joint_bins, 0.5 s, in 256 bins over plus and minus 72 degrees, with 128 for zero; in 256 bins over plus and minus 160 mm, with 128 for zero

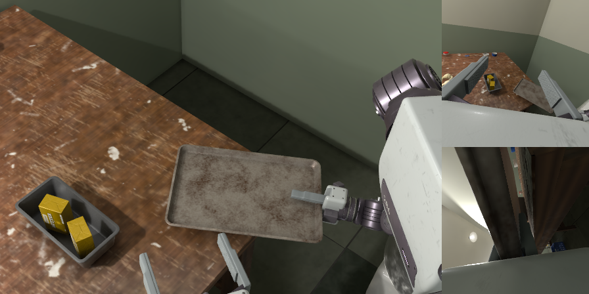R joints -44 9 -11 78 52 47 -51, 192 -360 884, 95 -32 3, 2 -3 -100, 15. L joints 51 52 -25 122 -44 18 -99, 486 71 1384, 24 -97 -7, -97 -24 -7, 104. Torso joints 892. Camera 506 475 2093, -10 -64 -76, -99 11 4

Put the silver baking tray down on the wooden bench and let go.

132 125 131 118 127 134 132 0 128 128 128 128 128 128 128 255 128
